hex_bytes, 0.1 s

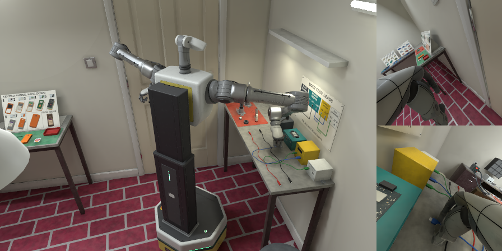R 540 1073 1380, 5 100 -3, -6 -3 -100, 0, tips 18 39 121, 19 62 122, 7 49 67, -11 47 61. L -368 912 1800, -5 100 8, 100 5 1, 15, tips 16 -29 122, 18 -73 124, 7 -47 80, -11 -43 71. Base. Camera 1894, -3 53 85, 100 5 0

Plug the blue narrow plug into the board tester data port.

8437F77C081082A787FFF800800800800800800800800800800800800800800800800800800DB3800800800800800800800800800800800800800800800
